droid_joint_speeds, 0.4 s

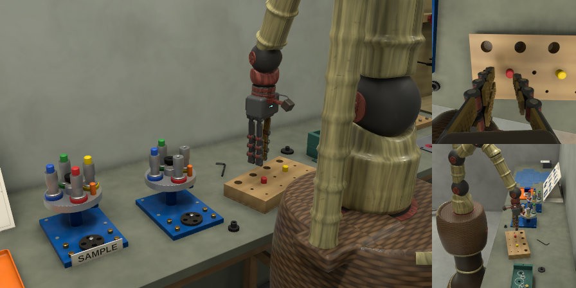R joints 11 3 41 109 1 27 -29, 447 -81 127, 0 1 -100, 28 -96 -1, 29. Torso joints 268. Base. Camera -416 675 618, 76 -53 -37, -57 -82 1

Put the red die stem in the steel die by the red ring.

[0.07, 0.11, 0.09, -0.03, 0.00, -0.16, -0.07, 0.78, 0.000, 0.000, 0.000, 0.000]
